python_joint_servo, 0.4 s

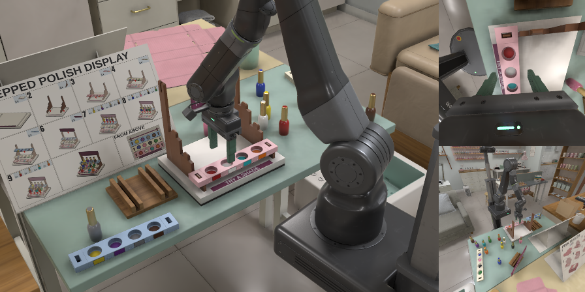R joints -15 35 110 0 35 112, 439 33 104, 0 0 -100, 99 -12 0, 68. Torso joints 539. Base. Camera -408 765 921, 62 -53 -58, -67 -74 -3
arm.servo_j([-0.260, 0.608, 1.913, -0.002, 0.618, 1.952])
arm.gripper.move(0.068)
torso.move(0.539)
base.move(0.000, 0.000, 0.000)

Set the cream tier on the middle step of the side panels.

arm.servo_j([-0.073, 0.488, 1.817, 0.002, 0.835, 1.673])
